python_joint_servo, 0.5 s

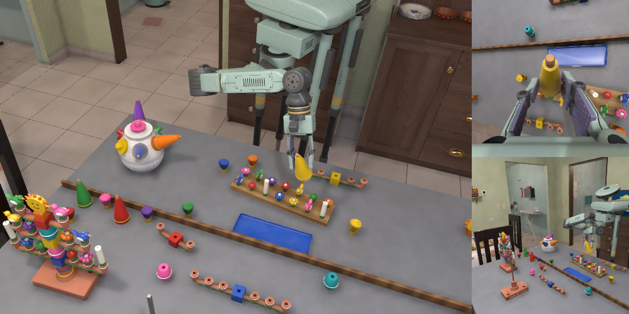R joints 16 102 -64 110 -87 90 80, 598 362 245, 25 36 -90, 34 -90 -26, 40. Torso joints 609. Base. Camera 1467 775 1085, -60 -45 -66, -63 78 3
arm.servo_j([0.273, 1.784, -1.123, 1.927, -1.513, 1.574, 1.402])
arm.gripper.move(0.040)
torso.move(0.609)
base.move(0.000, 0.000, 0.000)

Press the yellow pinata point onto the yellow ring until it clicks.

arm.servo_j([0.274, 1.783, -1.123, 1.928, -1.513, 1.574, 1.402])
arm.gripper.move(0.036)
base.move(0.010, -0.031, 0.000)
